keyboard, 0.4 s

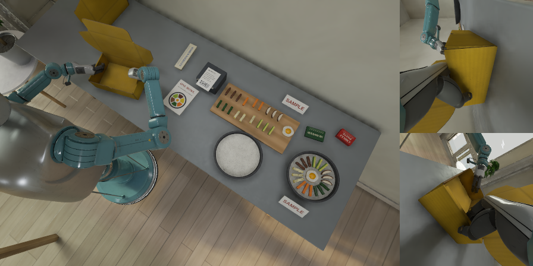R -354 1002 580, 2 94 35, -94 -10 32, 4, tips 15 34 124, 21 52 126, 4 54 125. L -588 1017 665, 37 61 70, -93 19 32, 3, tips 12 -40 121, 23 -56 124, 4 -59 124. Base. Camera 1066, -4 96 26, 100 5 0

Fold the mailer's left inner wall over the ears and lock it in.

R> x4 index 0 1 0 L> d1 f3 i1 j3 x3
